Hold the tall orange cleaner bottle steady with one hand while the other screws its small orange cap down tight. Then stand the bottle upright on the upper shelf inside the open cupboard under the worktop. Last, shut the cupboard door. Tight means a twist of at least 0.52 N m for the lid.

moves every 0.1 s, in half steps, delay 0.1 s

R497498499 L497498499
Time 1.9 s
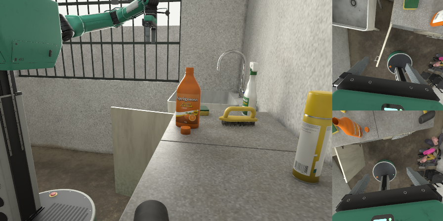C515 R456464409500600500481500402110e391422343 L479484547501600500482500402110e414442614

R497502499 L497500499
R496510498e504512502 L497508499e505510497
R496520498e503524501 L496520498e505522497
R499530498e504534502 L496528498e505532497
R499538498e504540502 L499536498e503536498
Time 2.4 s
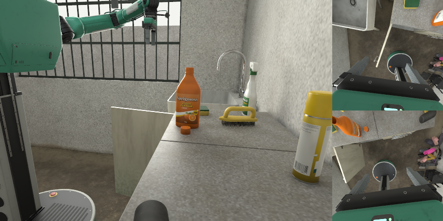C515 R456467409500600500481500402110e391424343 L478487547500600500482500402110e414444614

R497546499e503546501 L499546498e503542498
R497550499e504548499 L497550499e503546498
R496544498e504546499 L497544499e503542498
R496538498e503542501 L496536498e503538498
R496538498e504540502 L496536498e503540498
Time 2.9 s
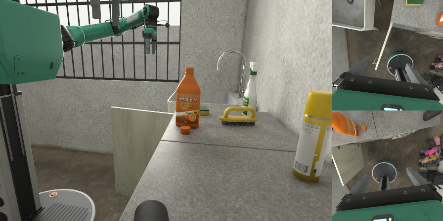C515 R456480409500600500481500402110e391436343 L479500547500600500482500402110e414456614

R497536499e504538502 L497536499e503538498
R497534499e504538502 L497534499e503536498
R497532499e504538502 L497532499e505536497
R497534499e504538502 L497534499e505536497
R497534499e502538503 L497534499e502534496
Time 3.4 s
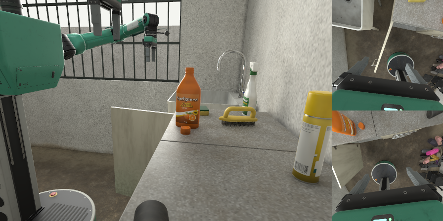C515 R456491409500600500481500402110e391447343 L479511547500600500482500402110e414467614

R497536499e502540503 L496536498e504538495
R496542498e503544501 L498540497e505542497
R496540498e503544501 L499538498e505540497
R499540498e504542502 L497538499e503540498
R497538499e504542502 L497538499e503540498
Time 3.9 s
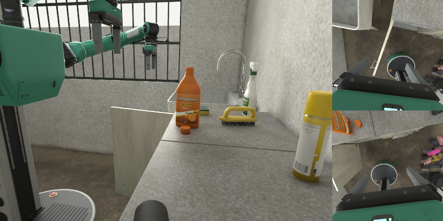C515 R456502409500600500481500402110e391458343 L479522547500600500482500402110e414478614

R497536499e504542502 L497536499e503540498
R497538499e504542502 L497538499e503540498
R497538499e504542502 L497538499e503540498
R497536499e504540502 L497536499e505538497
R499530498e502536503 L497530499e504534495
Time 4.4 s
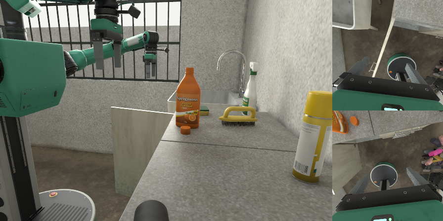C515 R456513409500600500481500402110e391469343 L478533547500600500482500402110e414489614

R499522498e501530504 L497520499e504528495
R496510498e502518503 L499508498e504516495
hold
hold
R497502499
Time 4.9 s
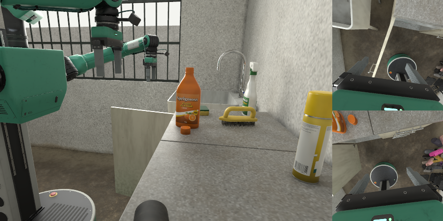C515 R456517409500600500481500402110e391475343 L479537547500600500482500402110e414495613

L497500499
hold
L500498483498500494500
L507496457496502486500
L516496424493504478500
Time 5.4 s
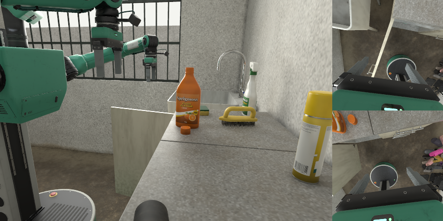C515 R456517409500600500481500402110e391476343 L479537545504600499482499402110e414495613

L525494394489504469500
L527492376484504462500e536480461
L529490372485506460500e539476454
L531488371485508457500e545480448
L533488370484508455500e547482442
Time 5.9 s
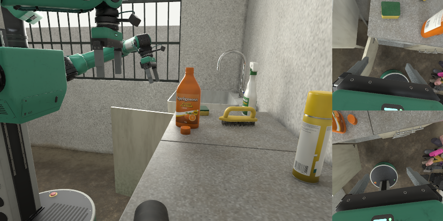C515 R456517409500600500481500402110e391476343 L487535514535593487477495403110e423490604

L534488371486508454500
L536488370487510451500
L536486370487510451500
L535484373488508450500
L531484388489508455500e547502413
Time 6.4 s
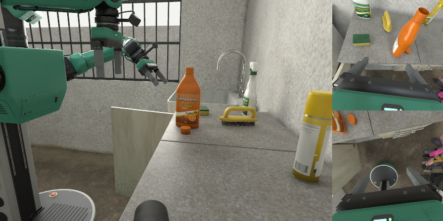C515 R456517409500600500481500402110e391475343 L497532478569567473467497406110e437487586

L523486412493506464500e537506429
L512490446496504476500e525510454
L503494479
L500498500498500497500
hold
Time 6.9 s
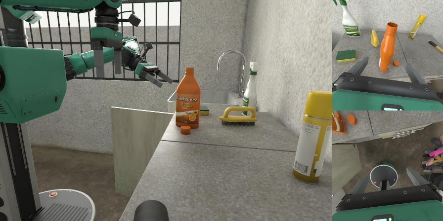C515 R456518408500600500481500402110e391475343 L502530462581549468463501407110e445487570

L498498501
hold
hold
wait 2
L498498504
hold
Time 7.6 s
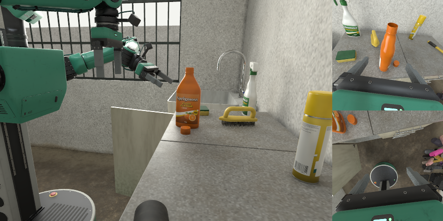C515 R456517408500600500481500402110e391475343 L502530462581548468463500407110e445488570

hold
hold
L511512495
L527528489500498500500
L540538485500496500500
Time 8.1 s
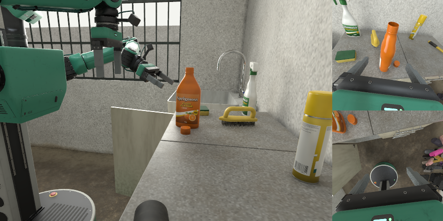C515 R456517409500600500481500402110e391475343 L504532461581549468463500407110e445489570

L547536483
L548526482
L548520482
L551514483
L550514481
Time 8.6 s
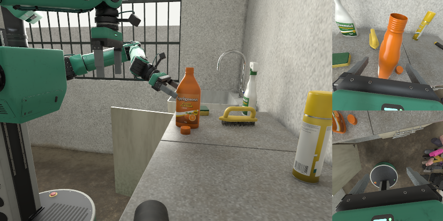C515 R456517408500600500481500402110e391475343 L518540456582549469465500406110e450495562

L544512483
L537510487
L522504493
hold
hold
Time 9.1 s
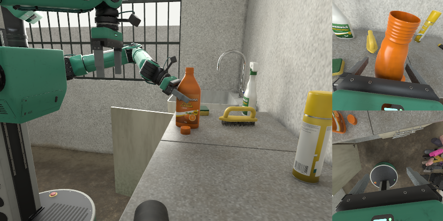C515 R456518408500600500481500402110e391475343 L528543452582549469465500406110e453498556

L497498502500500500460
L498498501500500500460
L498498501500500500460
L498498501499500498460
L498498501499500498460
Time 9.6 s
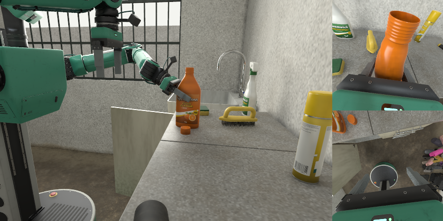C515 R456518408500600500481500402110e391475343 L528543452582549469465500406061e453498556

L498498501500500500490
L498498501500500500490
L497498502498500501490
hold
hold
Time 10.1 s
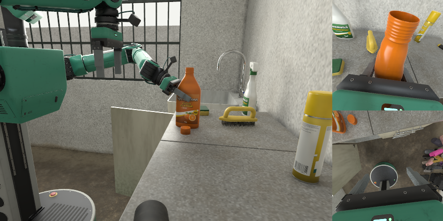C515 R456518408500600500481500402110e391475343 L528543452582548469465500406061e453498556

L498498501
hold
hold
L489474505e496482501
L475450510500498500500
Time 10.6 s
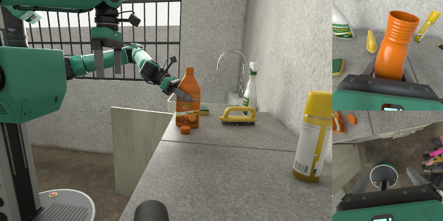C515 R456518408500600500481500402110e391475343 L528543453582549469465500406061e453498556

L456422513499494498500
R497496502500500500497 L432414514499488498500
R517504503500498500500 L408432514501476497500
R544516504500496500494 L392462512501468497500
R575528505500496500500 L394490506499466498500
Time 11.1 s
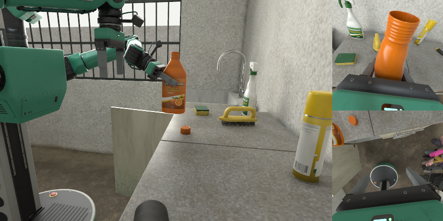C515 R459518409500600500482500402103e392476344 L510528456585550481478501402061e449487558

R598534509499494498494e562520550 L406508503498470497500e501480448
R607538512499492498500e567522561 L420532496498478497500
R607536512501492497495e568526565 L438554491499484498500
R608536510501494497500 L456580484
R608538510499494498494 L468600478
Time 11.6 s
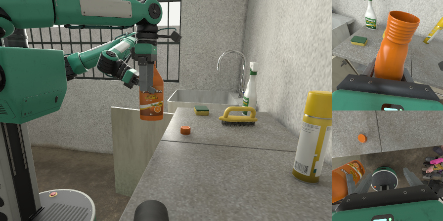C515 R487528411499600500488500401092e408481357 L489538455587549500500500400061e450484545

R600542517499492498500 L474608476
R591546528499492498492 L474610476500502500500
R574552542499492496500 L474610476
R558560555499492496492 L474608476500502500500
R543566568499490498500 L473606475
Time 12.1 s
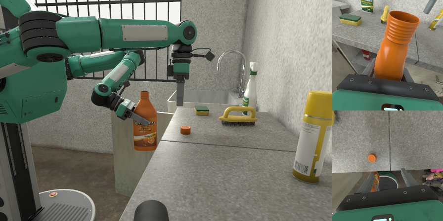C515 R513542418499600500495500400070e425493380 L483571448587548499499500400061e455501531

R529568575499490498496 L476602478500502500500
R517558565501492497500 L479582483
R510538547501494497500 L484554487
R502516525 L490526492
R497504507 L494504499500502500500
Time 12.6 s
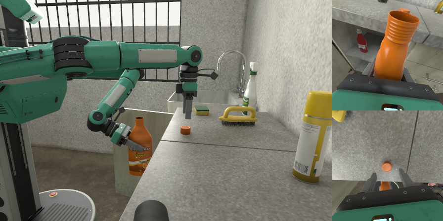C515 R520557434500600500503500400066e432504399 L478594443587549498498500400061e456519519

R496498501
hold
hold
hold
L496492501
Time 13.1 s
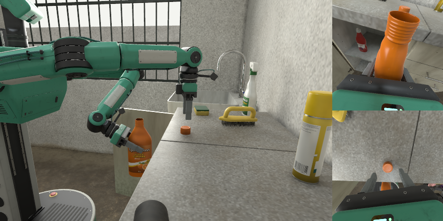C515 R520558434500600500503500400066e432504400 L478595443587549497497500400061e456519519

R493494500 L496492498
R491494501
hold
hold
R496520501
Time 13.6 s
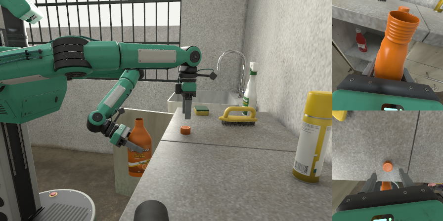C515 R519557434500600500503500400066e432504399 L478594443587549497497500400061e456519519

R496542501
R494550499
R494550499
R496546501
R496536501498500501460
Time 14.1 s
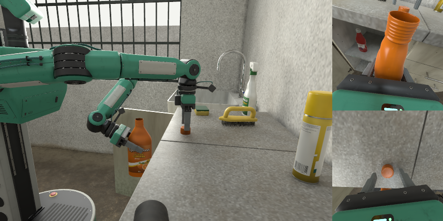C515 R519569434500600500503500400066e433509397 L478595443587549497497500400061e456519519

R496520501498500501460
R496504501500500500460
R496498501500500500460
R496494501500502500490
R491476501500500500490
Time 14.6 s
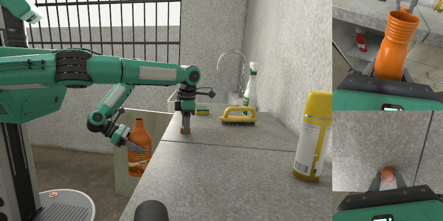C515 R519573434499600500503500400039e433512398 L478594443587549497497500400061e456519519

R482454502499498498490e497472492
R470434506501494497500e492456477
R453426510502488499500e485450464
R430436514501476502500
R409452518501464502500
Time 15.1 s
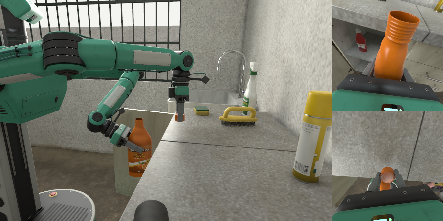C515 R511559436501600500510500400038e430502391 L478594443587549497497500400061e456519519

R398468520501460502500
R395476523499464503500
R396484524499472503500
R401492521501480502500
R422494516501486502500e484490472
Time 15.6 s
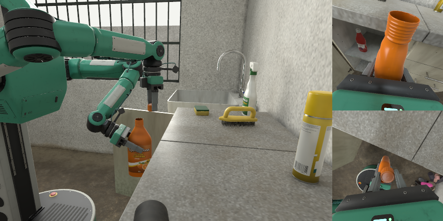C515 R484553441500600500540499408038e422493373 L478594443587549497497500400061e456519519

R447496511501490502500e491492487
R470498508
R486498504500498500500
hold
R497498502
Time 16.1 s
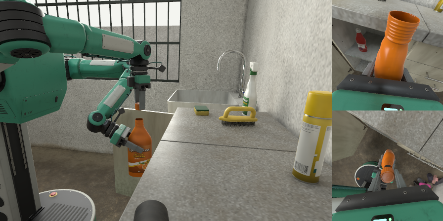C515 R474552443500600500546500411038e419490368 L478595442587549497497500400061e456519519

hold
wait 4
R498498501
hold
hold
R496518501
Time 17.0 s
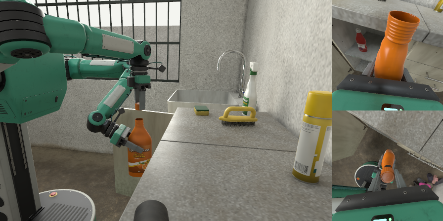C515 R474552443500600500546500411038e419490368 L478594442587549497497500400061e456519519

R492538498
R493540497
R494534499
R496528501
R496524501
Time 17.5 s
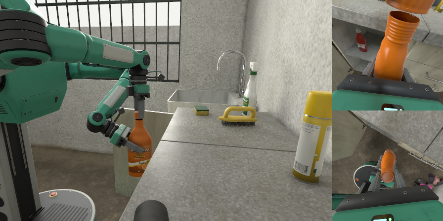C515 R473562443500600500546500411038e420495367 L478595442587549497497500400061e456519519

R497514502
hold
hold
R498508501
R498516501500502500500
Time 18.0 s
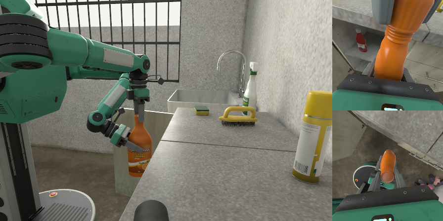C515 R473565443500600500546500411038e420496367 L478594443587549497497500400061e456519519

R498512501500512500500
R497504502500530500500e503496508 L496494501501500497500
R497500502500564500500 L496492501
R497500502500594500500
R498500501500604500500e499482510
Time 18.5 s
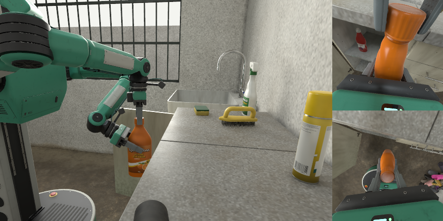C515 R473567443500600500511500401038e421496368 L478595443587549497497500400061e456520519

R498500501500606500500
R498498501500608500500
R497498502500608500500
R497500502500606500500e500480514
R497500502500606500500
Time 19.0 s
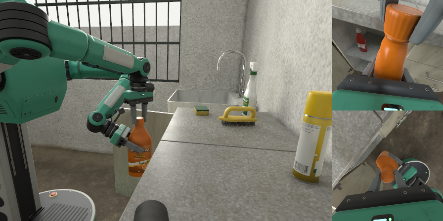C515 R473567443500600500421500439038e420491370 L478595443587549498497500400061e456519519

R497498502500608500500
R498498501500606500500
R498498501500608500500e500478517
R498498501500606500500
R497498502500606500500
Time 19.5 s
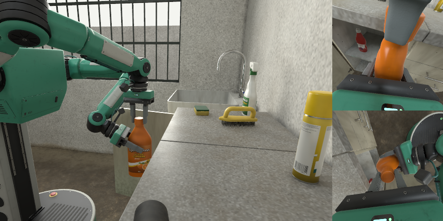C515 R473567443500600500407500537038e419484373 L478594443587549498497500400061e456519519

R497498502500606500500e497474524
R497498502500606500500
R497498502500606500500
R497498502500606500500
R498498501500606500500
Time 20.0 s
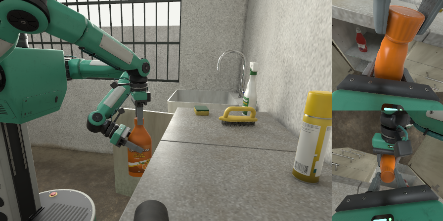C515 R473568443500600500483500599038e417475378 L478594443587549498497500400061e456519519

R498498501500606500500e501492516
R497498502500608500500e505506504
R497498502500608500500e505506504
R498496501500606500500e507510500
R497496502500606500500
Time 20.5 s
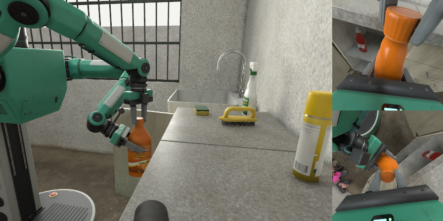C515 R473568443500600499575500566038e416472382 L478594442587548497496500400061e456520519

R498498501500604500500e504506502
R499496503500568500500
hold
R498496501500510500500
hold
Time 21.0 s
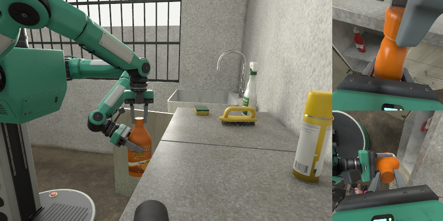C515 R473568443500600500599500516038e416472381 L478594442587549494494499400061e456519520

R497496499500508500528
hold
R498498501
hold
L498494501500500500500
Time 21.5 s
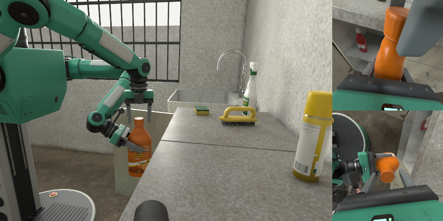C515 R473568443500600500599500513066e416472382 L478594442588548498497500400061e456520518

hold
R497494499
R497476499
R496454498500500500504 L498498501
R489436481 L508518504499496498500
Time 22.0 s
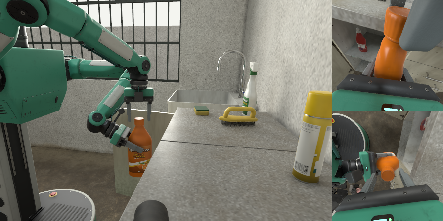C515 R473564443499600500599501513066e415471381 L478595442587549498497500400061e456519518

R484428458500500500508 L519544507499492498500
R476434432 L532570508500488500500
R468444413500500500508 L543586510500486500500
R466450407 L552586513500486500500
R468452413500500500504 L559576516502488499500
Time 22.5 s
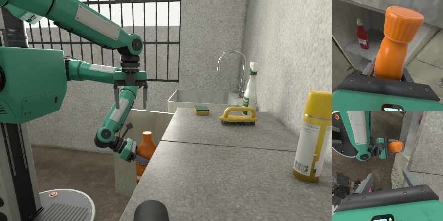C515 R467547426500600500599500513086e403464368 L488613444587548506508500400061e455531515

R473460434e462510439 L566556516500490500500
R482472455e479524451 L570538518500494500500
R489486476e493518476 L580522519500496500500
R494496494498500501500e504508495 L588514520500496500500
Re508504504 L591508521500496500500
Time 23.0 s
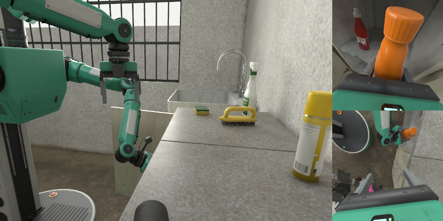C515 R462540411500600501599500513090e392465353 L509627449587548514515500401061e453542514

L591506521500496500500
L594502521499496498500
L591502521
L580504519500498500500
L565502514
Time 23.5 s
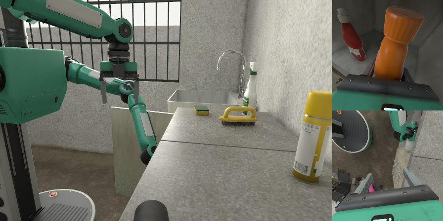C515 R462540412500600500599500513090e392465353 L535631455586548517519500402061e451548512

L534504508
L513506505
L500512500
L497512499501498497500
L496506501
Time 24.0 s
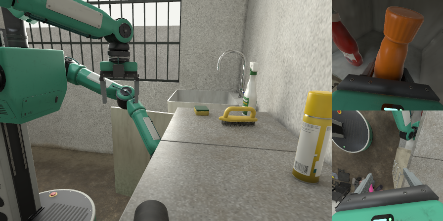C515 R462540412500600500599500513090e392465353 L542636456586548517520500402061e447554507

hold
hold
hold
hold
L497506502498500501539
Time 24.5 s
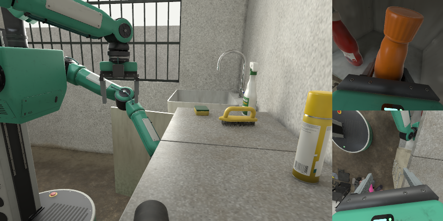C515 R462540412500600500599500513090e393465353 L542636456586548518520500402061e446556505

hold
hold
hold
L498496501
hold
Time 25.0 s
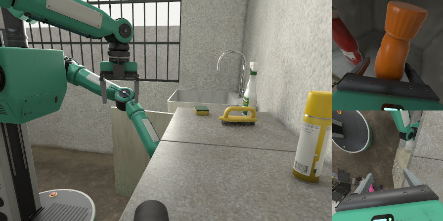C515 R462540412500600500599500513090e393465353 L542637456586548518520500402100e446556505

L484496498
L458494495
L436492490501502502500
L422492488501504504500
L406498481502512518500
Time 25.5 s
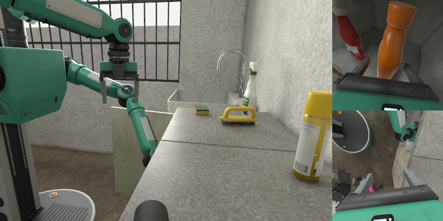C515 R462540412500600500599500513090e393465353 L532636454586549517519500402100e449553509

L391504477504526538500
L385504479501536552497
L383500487496540558500
L399484508488528554492
L427462535483508543500
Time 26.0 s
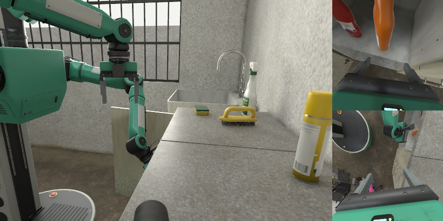C515 R462540412500600500599500513090e393465353 L502636449561579495490501400089e455539524

L453446563482486534487
L474432587480466528500
L486424598481456525488
L489422602484452523500
L489424602486452522488
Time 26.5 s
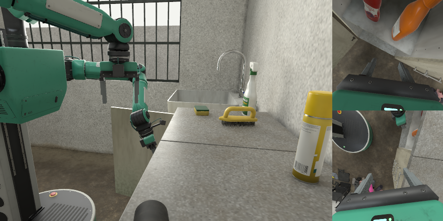C515 R462540412500600500599500513090e393465353 L493620470539591490516483403064e456527553

L489422602486450522500
L489422602487450521488
L489424602489450519500
L485428604493452519490
L482432606495454518500e449472582
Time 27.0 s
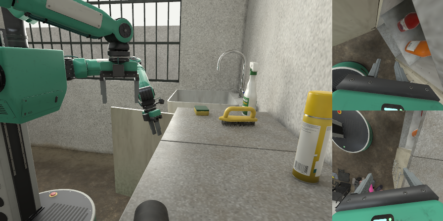C515 R462540412500600500599500513090e393465353 L490599497525597494561479424031e446517581

L482438609494456516492e442474582
L479444613496458515500e439482577
L476450615497462514494e432486577
L473452617499464513500
L470458617499464513493
